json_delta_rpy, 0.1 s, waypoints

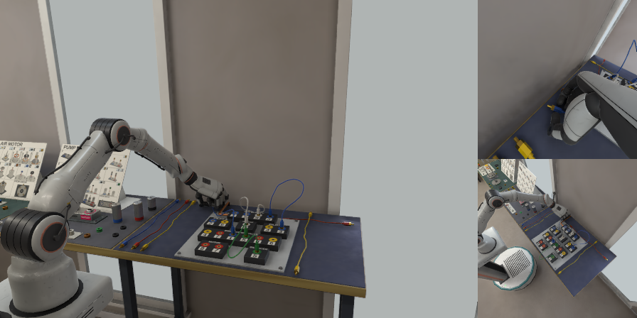R 861 -155 849, 32 6 -94, 31 -95 5, 11, tips 24 43 154, 25 90 157, 9 61 105, -14 57 94, -30 56 85. Base. Camera -541 -717 1477, 92 28 -26, 29 -96 -2

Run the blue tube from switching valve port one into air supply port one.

{"arm": {"position": {"x": -0.1, "y": 0.1, "z": -1.5}, "grip": 0.04, "thumb": {"thumb_x": 0.0, "thumb_y": 4.0, "thumb_z": 0.0}, "index": {"index_x": 1.0, "index_y": -5.0, "index_z": 0.0}, "middle": {"middle_x": -0.2, "middle_y": 0.3, "middle_z": -0.3}, "ring": {"ring_x": 0.0, "ring_y": 0.0, "ring_z": 0.1}, "little": {"little_x": 0.2, "little_y": 0.0, "little_z": 0.1}}, "base": {"forward": -0.1, "left": 0.7, "turn_left": 0.0}}
